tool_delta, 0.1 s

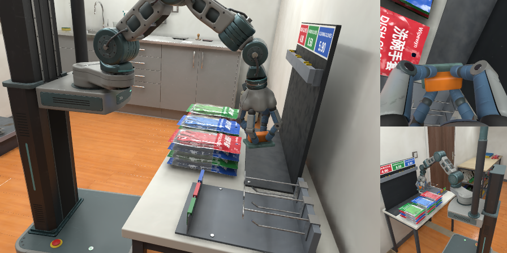R 245 341 791, 21 98 3, 80 -16 -58, 41, tips 0 -30 157, 30 0 157, 0 30 157, -30 0 157. Base. Camera 489, 3 38 92, 100 -7 0

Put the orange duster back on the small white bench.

R450485482504502482485t500517493i472499485m499471485r529499485
